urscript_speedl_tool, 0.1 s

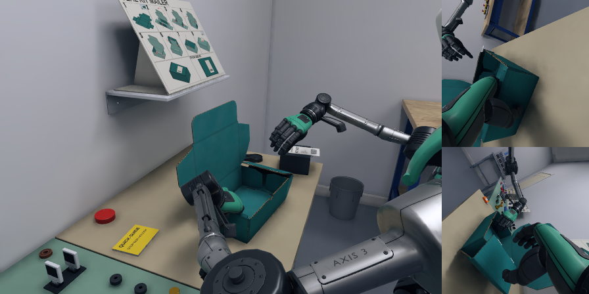R 198 366 903, -59 80 -12, -38 -41 -83, 60, tips 15 10 125, 21 84 126, 4 85 126, -13 85 121, -28 87 109. L 6 491 684, -24 90 38, -82 3 -58, 2, tips 18 -43 122, 21 -62 125, 4 -57 124, -12 -67 121, -28 -74 109. Base. Camera 521, 0 37 93, 100 -1 0

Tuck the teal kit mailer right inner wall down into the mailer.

speedl(in_tool([0.033, -0.005, -0.004, -0.05, -0.03, 0.06]), a=5) # right
rq_move(95) # right
set_thumb([0.000, 0.000, 0.000]) # right
set_index([0.000, 0.000, 0.000]) # right
set_middle([0.000, 0.000, 0.000]) # right
set_ring([0.000, 0.000, 0.000]) # right
set_little([0.000, 0.000, 0.000]) # right
speedl(in_tool([0.009, -0.009, -0.004, 0.04, 0.03, 0.20]), a=5) # left
rq_move(255) # left
set_thumb([0.000, 0.000, 0.000]) # left
set_index([0.000, 0.000, 0.000]) # left
set_middle([0.000, 0.000, 0.000]) # left
set_ring([0.000, 0.000, 0.000]) # left
set_little([0.000, 0.000, 0.000]) # left
set_base([0.000, 0.000, 0.00])
